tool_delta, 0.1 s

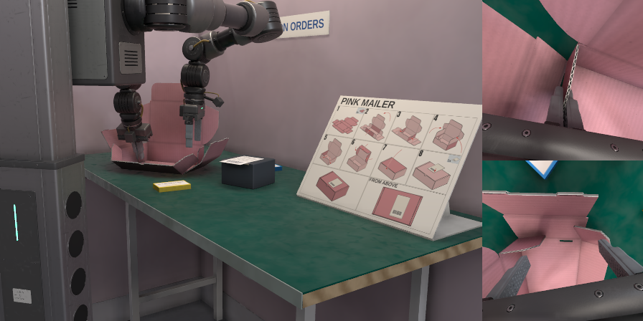R -154 231 1589, -5 100 4, -14 4 -99, 107. L -359 306 1731, 9 93 37, 96 1 -27, 2. Base. Camera 338, 0 18 98, 100 0 0

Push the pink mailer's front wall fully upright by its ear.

R503514504498496516503 L500501504500499500498 B500500500
